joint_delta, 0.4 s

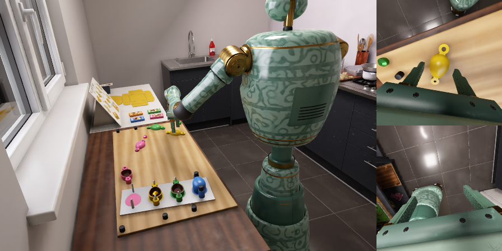R joints 22 10 -3 99 117 165 110, 434 -279 104, 0 0 -100, 0 -100 0, 110. L joints 19 43 -13 85 82 -115 103, 419 434 52, 0 0 -100, -85 53 0, 68. Torso joints 450. Base. Camera -986 705 695, 89 -22 -40, -27 -96 -6

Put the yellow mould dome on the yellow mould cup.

L494482495463456550456500 B500500500
